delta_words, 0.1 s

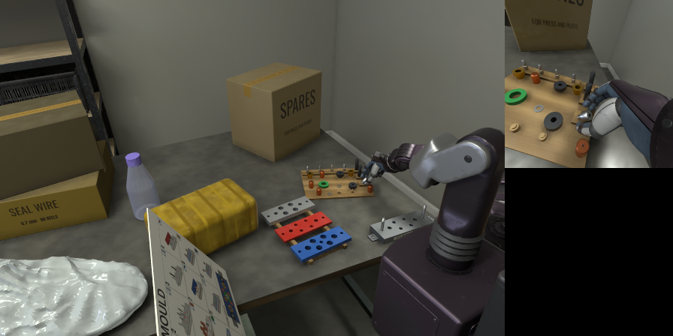R 347 710 1050, -49 87 6, 13 0 99, 29, tips 13 18 104, 19 59 106, 6 60 105, -9 34 55, -18 32 50. Base. Camera 741, -4 52 85, 100 7 0

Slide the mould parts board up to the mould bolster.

R right 4 near 1 tipaway 1 ccw 1 tipleft 7 close 1t500501500i500501500m500499500r500500500l500500500 B500500500
